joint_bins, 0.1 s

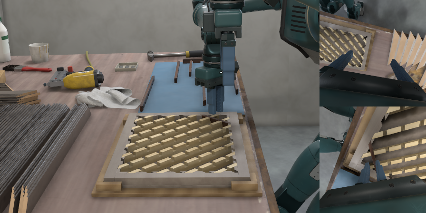R joints 82 13 -95 109 -99 85 -37, 338 22 60, 0 1 -100, 72 69 0, 18. L joints 2 96 21 114 106 -108 27, 328 420 266, 0 -1 -100, 1 100 -1, 110. Torso joints 365. Base. Camera 380 1418 516, 8 -95 -30, -100 -7 -4

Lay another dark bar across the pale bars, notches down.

131 143 131 141 131 130 131 47 128 128 128 128 128 128 128 255 128 128 128 128
